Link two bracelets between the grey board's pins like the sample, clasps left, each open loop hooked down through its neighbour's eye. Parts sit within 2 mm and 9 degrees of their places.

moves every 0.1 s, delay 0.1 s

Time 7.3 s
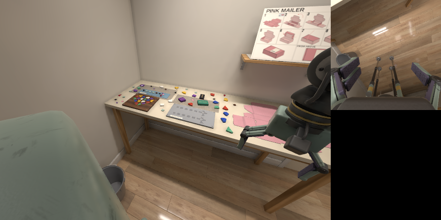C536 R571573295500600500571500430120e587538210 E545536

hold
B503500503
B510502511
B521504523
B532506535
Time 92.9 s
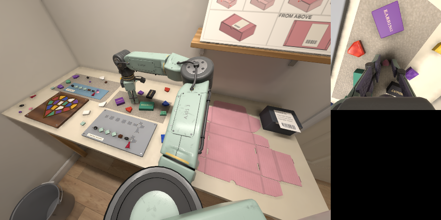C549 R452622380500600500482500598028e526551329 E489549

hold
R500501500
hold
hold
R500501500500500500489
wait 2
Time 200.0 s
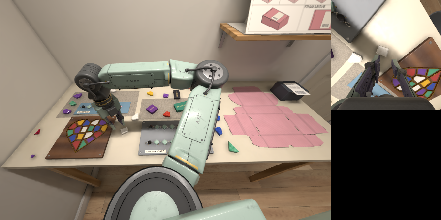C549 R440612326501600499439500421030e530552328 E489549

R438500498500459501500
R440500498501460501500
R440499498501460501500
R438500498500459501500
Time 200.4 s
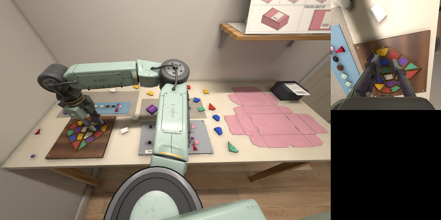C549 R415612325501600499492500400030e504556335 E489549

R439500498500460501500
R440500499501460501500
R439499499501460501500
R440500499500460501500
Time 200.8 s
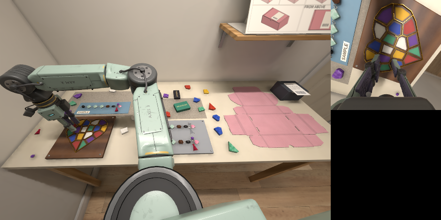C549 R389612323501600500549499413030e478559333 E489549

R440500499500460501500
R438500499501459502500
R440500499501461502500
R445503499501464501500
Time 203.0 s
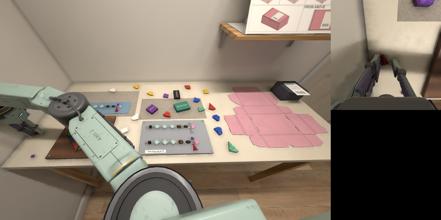C549 R342622321500600499600500503030e431568307 E489549

hold
R500501500
hold
hold
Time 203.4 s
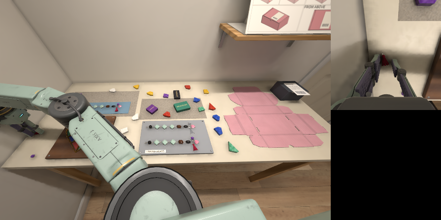C549 R342623321500600499600500503030e431568306 E489549

R500500500500500500483
hold
hold
hold
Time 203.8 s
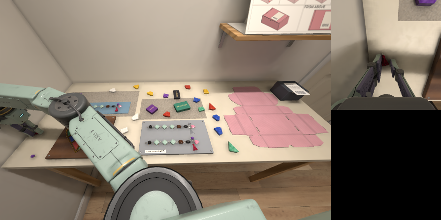C549 R342623321500600499600500503018e431568307 E489549

hold
hold
hold
hold
R500500500500500500516
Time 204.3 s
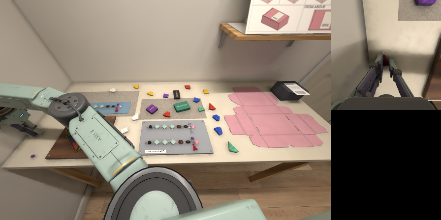C549 R342623321500600499600500503014e431568307 E489549

hold
hold
hold
hold
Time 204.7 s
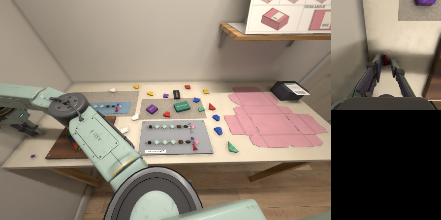C549 R342623321500600499600500503028e431568307 E489549

hold
R500498500
R500495500
R500492500
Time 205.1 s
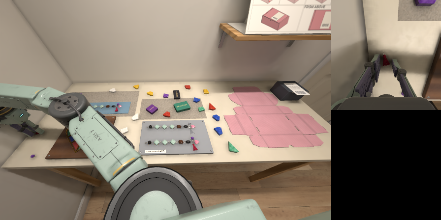C549 R342622321500600499600500503030e431568307 E489549

R500489500
R500489500
R500490500
R500494500
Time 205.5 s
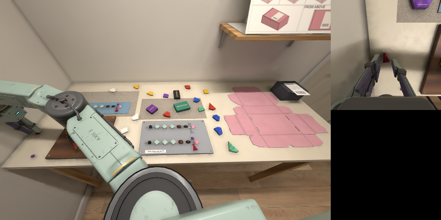C549 R342618321500600499600500503030e431566306 E489549

hold
hold
R500500500
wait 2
R501502500500500500496
R501505500
R501508500501500500500
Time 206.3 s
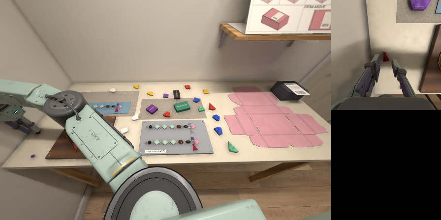C549 R342617321500600499600500503030e430565306 E489549

R501510500
R501510500
R500509500
R499506500
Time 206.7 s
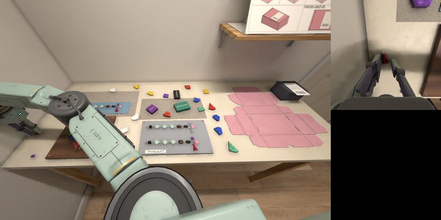C549 R342621321500600500600500503026e431567307 E489549

hold
R500501500
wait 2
R500500500500500500487
hold
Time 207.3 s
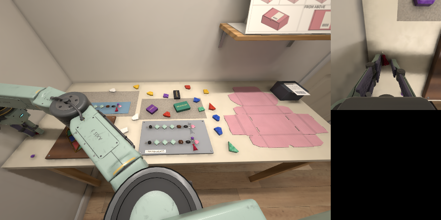C549 R342622321500600500600500503026e431568307 E489549

hold
hold
hold
hold
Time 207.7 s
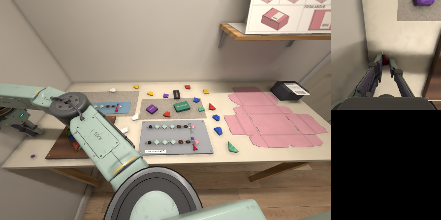C549 R342622321500600500600500503017e431568307 E489549

R500498500
R500494500
R500488500
R501482500
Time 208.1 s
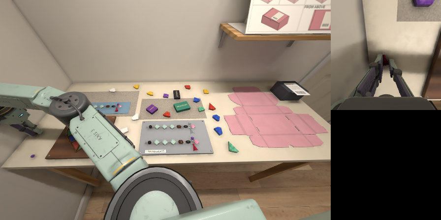C549 R342621321500600500600500503015e431567307 E489549

R508479501
R519480503
R533485507
R546492509
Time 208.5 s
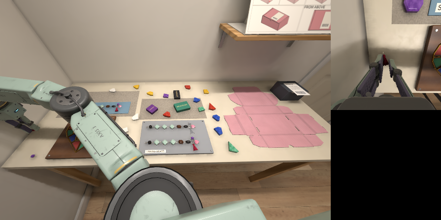C549 R346614322500600501600500503015e435563310 E489549

R557498510
R562500510e561503537
R565500509499500499500
R565500508
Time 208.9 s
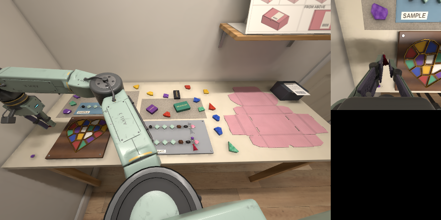C549 R367612326499600501600501503015e457562326 E489549

R565501507
R566501506
R564501505
R565500505
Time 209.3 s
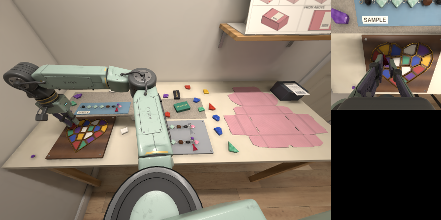C549 R393612329499600501600501503015e483563335 E489549

R566500504
R564500502
R565501501
R567501500
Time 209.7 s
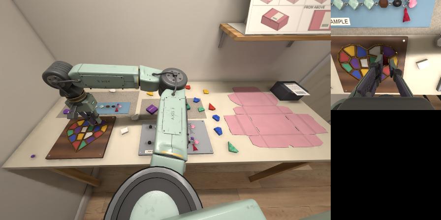C549 R420612331499600501600501503015e510564336 E489549

R565500499e562498479
R565500499e564492472
R565500498e562495467
R566500497
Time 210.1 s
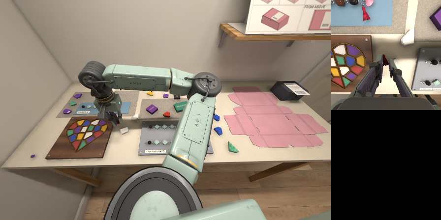C549 R447612331499600501600501503015e537563328 E489549

R565500496
R565500496e555496450
R565501495e553493443
R564500494
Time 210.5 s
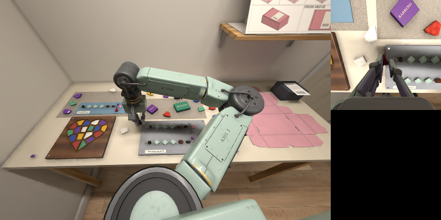C549 R474612330499600501600501503015e562564310 E489549

R563500493e540505440
R564500493e534495434
R565500492499501499500e528498434
R566500491e523506435
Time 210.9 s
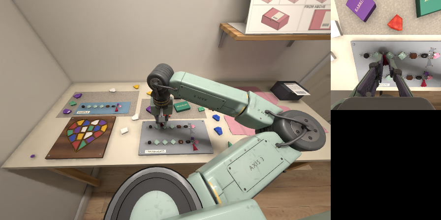C549 R500612327499600501600501503015e579564285 E489549

R560502492e516499438
R554505492e510496444
R543508494e505501460
R529511496
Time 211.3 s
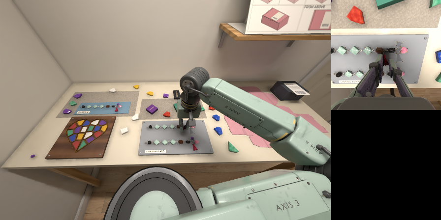C549 R525613324499600500600501502015e587564259 E489549

R516511498
R506508499
R501505500
hold
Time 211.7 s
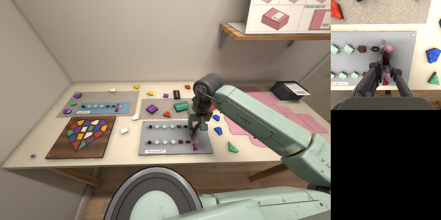C549 R534616323500600500600500502015e588567251 E489549

hold
hold
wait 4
R499501501500501500500
R499502501500502500500
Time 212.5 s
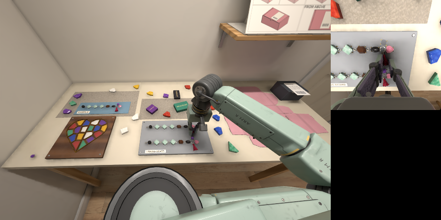C549 R533617323500600500600500502015e588567252 E489549

R499503501
R500504500
R500504500
R500503500
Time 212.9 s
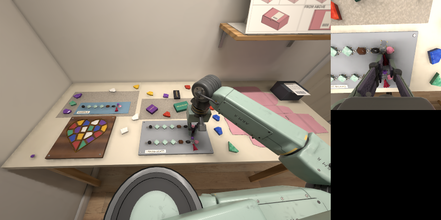C549 R533618323500600500600500501015e588567252 E489549

R500502500
hold
hold
R500500500500500500506
hold
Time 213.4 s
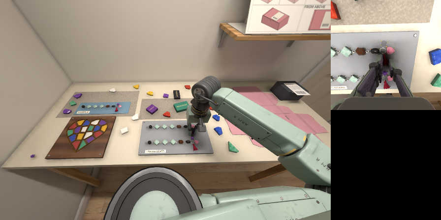C549 R533619323500600500600500501015e588568252 E489549

hold
hold
hold
hold
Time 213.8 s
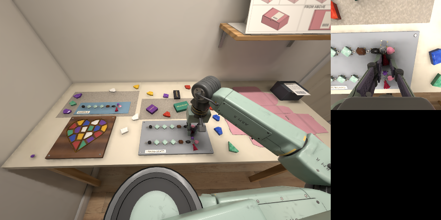C549 R533619323500600500600500501021e588568252 E489549

hold
R501498500
R500494500
R499489500
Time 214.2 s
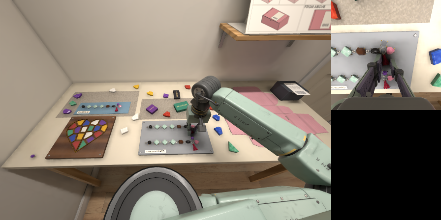C549 R533619323500600500600500501021e588568252 E489549

R496486501
R488486503500498500500
R476488505500495500500
R462493507500491500500
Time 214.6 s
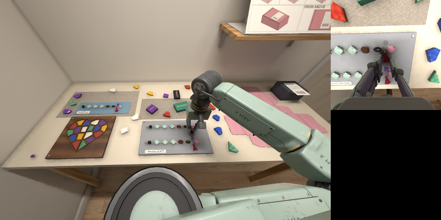C549 R531614324500600500600500501021e587565254 E489549

R451497508500489500500
R443499509500488500500
R439500509500487501500
R438500507500487501500
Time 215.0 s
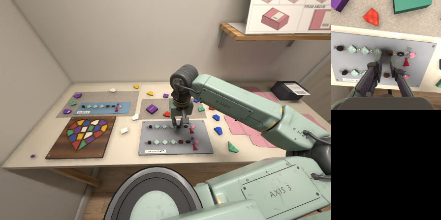C549 R512611327501600500599499516021e583561272 E489549

R439500505500487501500
R439500503500487501500
R438500502500487501500e460489553
R438500501501487500500
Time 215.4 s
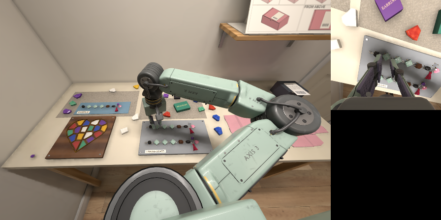C549 R487612328500600500594500534021e571557297 E489549

R439500499501487500500
R437500497500487501500
R439500496500487501500
R438500494500487501500
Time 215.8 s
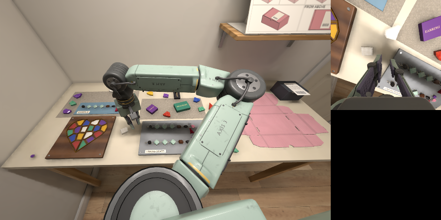C549 R461611328501600500586499551021e550553317 E489549

R440499493500487501500
R439500491500487501500
R439500490500487501500
R441500488501487501500
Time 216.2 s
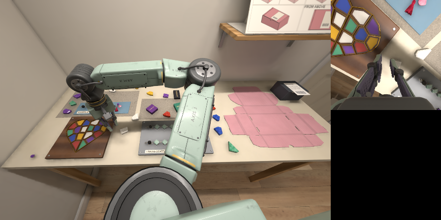C549 R435611324500600500575500567021e525552329 E489549

R441499486501487501500
R440500484500487501500
R440500483500487501500
R442500482500487501500
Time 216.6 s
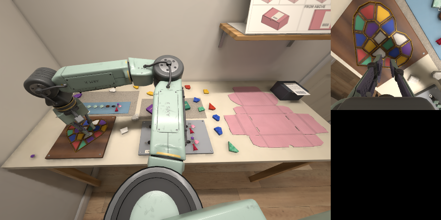C549 R410611318500600500561500579021e499552334 E489549

R442500480500487501500
R443500478500487501500
R444500477501487501500
R444500475501487501500
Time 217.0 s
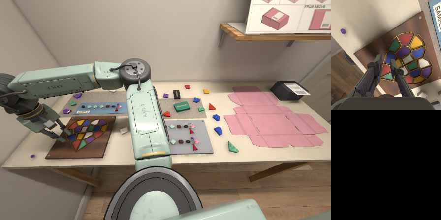C549 R386611309500600499545500589021e474554331 E489549

R447501474500488501500
R451503474500488501500
R459507478500490501500
R470509484500493501500
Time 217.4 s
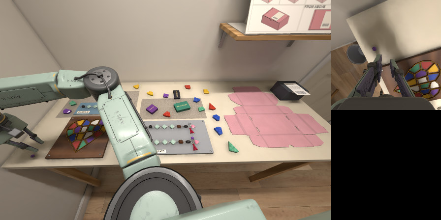C549 R364612298501600500528500596021e451556321 E489549

R482511491500496501500
R492509497
R498507500
hold
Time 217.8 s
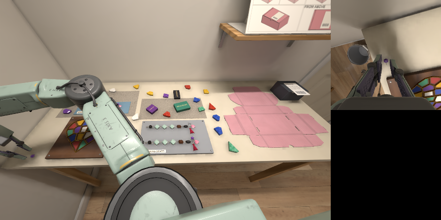C549 R355616293500600500521500598021e443559316 E489549

R501501501500499500500
hold
R500500500
hold
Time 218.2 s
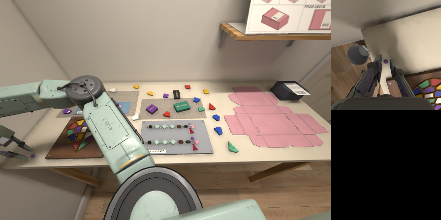C549 R355616293500600500520500598021e443559316 E489549

hold
R500502500501499500500
R499505500501497500500
R499508499500496500500
R499510499500496500500
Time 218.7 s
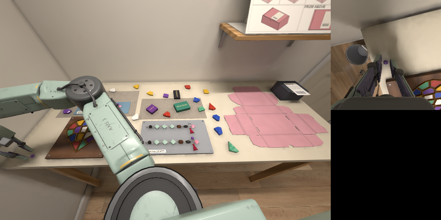C549 R355618293500600501518500598021e442560316 E489549

R500510500
R500510500
R500507500
hold
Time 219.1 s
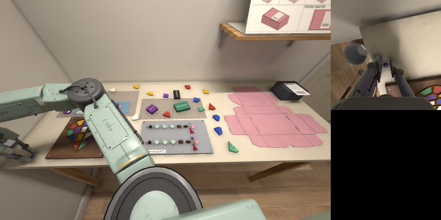C549 R355622293500600500515500599021e442562316 E489549

hold
R500500500
hold
hold
R500500500500500500490
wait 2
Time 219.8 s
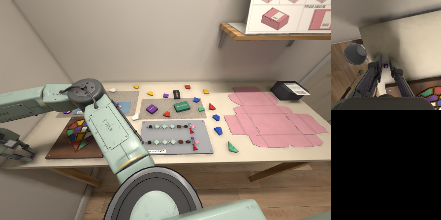C549 R355622293500600501515499599017e442562316 E489549

hold
hold
R500500500500500500497
hold
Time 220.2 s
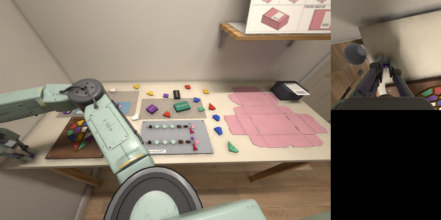C549 R355622293500600501515500599013e442562316 E489549

hold
R500496500
R500491500
R501484501
R504480501500501500500
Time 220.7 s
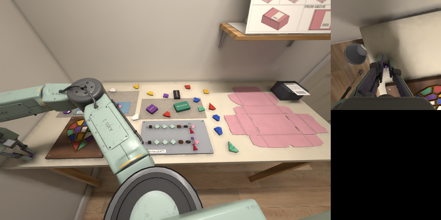C549 R355621293500600501515500599013e442561316 E489549

R513480503500503500500
R525482506500506500500
R540488511500511500500e538486521
R552494513499514500500e549487525
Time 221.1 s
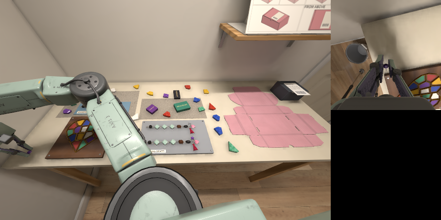C549 R360613294500600501519499598013e447557319 E489549

R560498514499515499500
R563501515499516499500
R564501515499517499500
R565500516500517499500
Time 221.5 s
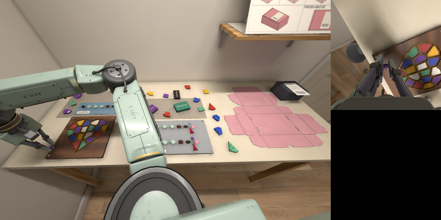C549 R383611300499600500539500592013e469552329 E489549

R566500515500517499500
R566501515499517499500
R564501515499517499500
R563500516499517499500
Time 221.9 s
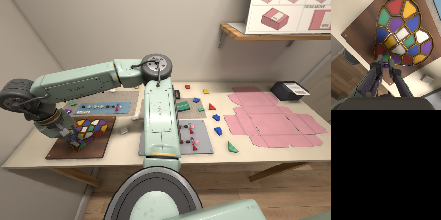C549 R410611307499600501560500580013e497550333 E489549

R564500515500517499500
R565500515500516499500
R566501516499517499500
R564501516499517499500e569503469
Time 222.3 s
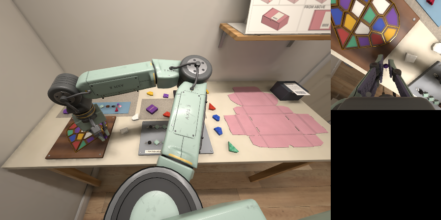C549 R436611313499600501577500563013e526550329 E489549

R564500516500517499500e564503463
R564500515500516499500e561505458
R565500515499516499500
R565500516499517499500
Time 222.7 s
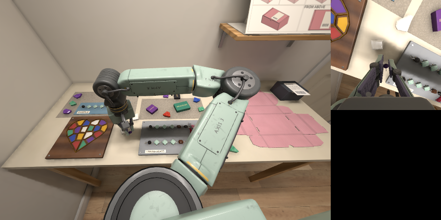C549 R463612320500600501590500543013e553553314 E489549

R565500516500517499500
R564500516500517500500
R563500515500516500500
R565500516500517499500
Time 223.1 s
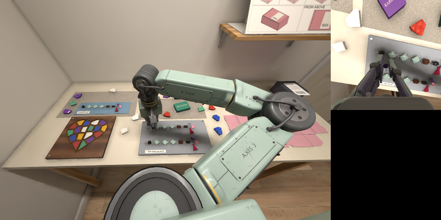C549 R489612327499600500598501521013e573558293 E489549

R565500516500517499500
R562501515500516499500e515504459
R557504514500515499500e511502465
R550507512500513499500e508505473
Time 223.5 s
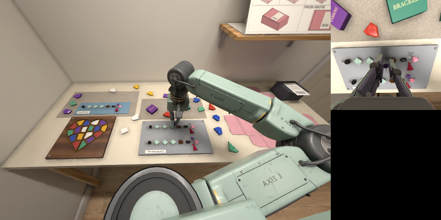C549 R516612333499600500600501497013e583562274 E489549

R536510509500509499500
R522511506501506499500
R510510504
R503507502
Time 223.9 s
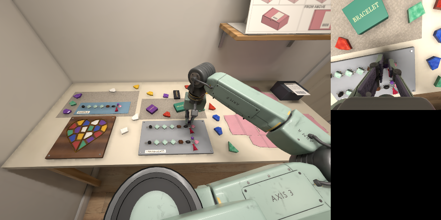C549 R532615337499600500598501482013e586564265 E489549

R500504500
R499501500
hold
hold
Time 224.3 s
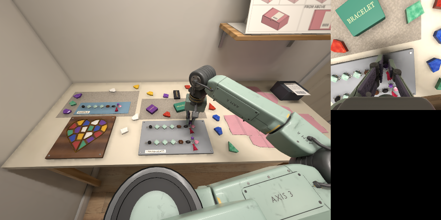C549 R532617337500600500598500482013e586565265 E489549

hold
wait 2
R500501500499503500500
R500502501499505500500
R500503501500505500500
